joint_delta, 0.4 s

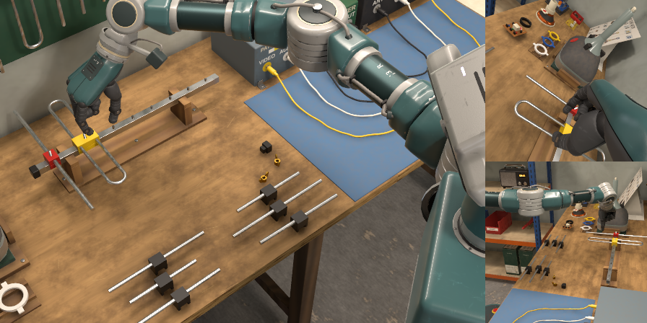R joints 91 39 -96 46 125 -64 -58, 706 -251 165, 1 0 -100, 54 84 0, 20, tips 15 22 125, 15 71 125, 6 43 74, -10 40 66, -21 39 60. Torso joints 619. Base. Camera 176 513 1086, 21 -62 -76, -95 -31 0

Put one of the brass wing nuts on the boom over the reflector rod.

R498492501488501497496501t500500500i500500500m500500500l500500499 B408457505
